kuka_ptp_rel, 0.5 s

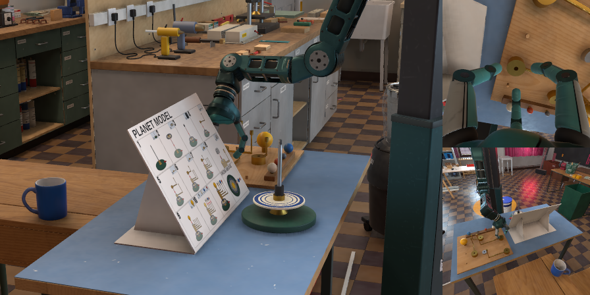R joints -19 14 74 40 -87 91, 416 193 77, 0 0 -100, 29 -96 0, 60, tips 0 -38 152, 33 19 152, -33 19 152. Torso joints 840. Base. Camera -968 1609 647, 67 -69 -27, -71 -70 0

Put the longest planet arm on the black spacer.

PTP_REL {A1 -0.24, A2 0.95, A3 -6.82, A4 -0.16, A5 4.11, A6 -4.38}
GRIP(59.9)
